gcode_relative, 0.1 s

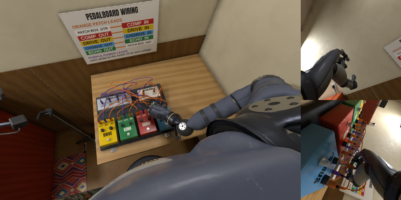R 403 -194 106, 87 -31 -39, 34 94 1, 2, tips 18 34 106, 19 57 108, 6 46 62, -10 43 55, -22 42 50. L 520 286 439, 86 0 -50, -50 0 -86, 33, tips 15 -13 110, 15 -80 110, 7 -43 74, -10 -40 66, -21 -39 60. Base. Head -25 61. Camera 110 -28 738, 45 -21 -87, -42 -91 0

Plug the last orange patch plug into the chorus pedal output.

T1 G91 G1 X0.0 Y0.0 Z0.0 A0.0 B0.0 C0.0 S0.0
T1 M100 (thumb) -0.4 2.5 -1.9
T1 M100 (index) 0.3 -2.0 -1.9
T1 M100 (middle) 0.0 -1.0 1.1
T1 M100 (little) 0.6 0.0 1.1
T2 G91 G1 X0.0 Y0.0 Z0.0 A0.0 B0.0 C0.0 S34.0
